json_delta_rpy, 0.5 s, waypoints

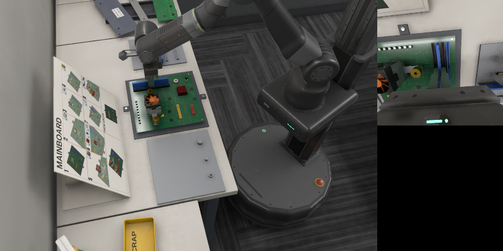R 499 -379 880, 1 0 -100, -42 -91 0, 5. Base. Camera 948 420 1882, -36 -45 -82, -79 61 1

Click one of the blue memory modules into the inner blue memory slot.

{"arm": {"position": {"x": 0.5, "y": 0.4, "z": 2.1}, "rotation": {"roll": 0.3, "pitch": 0.5, "yaw": 0.0}, "grip": 0.18}, "base": {"forward": 0.1, "left": 0.0, "turn_left": 0.0}}
